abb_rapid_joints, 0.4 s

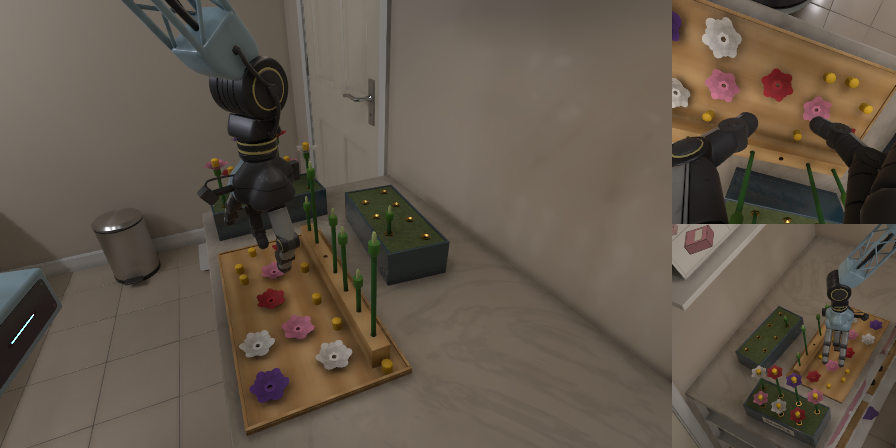R joints -14 22 20 122 -10 39 -74, 508 281 117, -2 2 -100, -42 91 2, 60, tips 0 -43 176, 30 125 157, 0 41 178, -30 125 157. Torso joints 440. Camera 543 -266 479, 13 85 -51, 98 -18 -5
MoveAbsJ [-13.9,21.7,20.4,121.8,-9.6,38.7,-74.3], vmax, fine, tool0;
g_MoveTo 59.9;
Set_thumb [0.0,-42.5,175.5];
Set_index [30.3,124.7,156.7];
Set_middle [0.0,40.7,178.1];
Set_ring [-30.3,124.7,156.7];
Set_torso [440.1];

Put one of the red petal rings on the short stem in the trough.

MoveAbsJ [-14.9,23.8,18.6,126.6,-12.7,31.4,-78.5], vmax, fine, tool0;
g_MoveTo 60.6;
Set_thumb [0.0,-43.0,175.6];
Set_index [30.3,124.7,156.6];
Set_middle [0.0,41.3,178.1];
Set_ring [-30.3,124.7,156.6];
